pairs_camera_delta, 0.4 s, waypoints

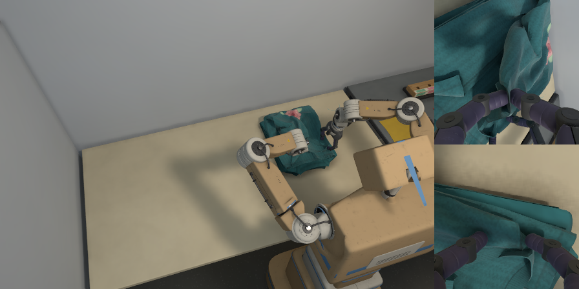R 524 -9 1670, -8 49 87, 42 80 -42, 39, tips 0 -28 146, 0 28 147. L 357 -23 1578, 18 -13 97, 8 -99 -14, 0, tips 0 10 144, 0 -5 142. Base. Camera 1409, -3 -60 -80

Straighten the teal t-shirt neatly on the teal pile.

R: position x=-2 y=+5 z=+11 rotation rx=-2.1 ry=+1.6 rz=+0.3 grip=-21 thumb thumb_x=+0 thumb_y=+11 thumb_z=-3 index index_x=+0 index_y=-16 index_z=-5 | L: position x=+0 y=+0 z=+0 thumb thumb_x=+0 thumb_y=-24 thumb_z=-14 index index_x=+0 index_y=+30 index_z=-19 | base forward=+0 left=+0 turn_left=+0.0
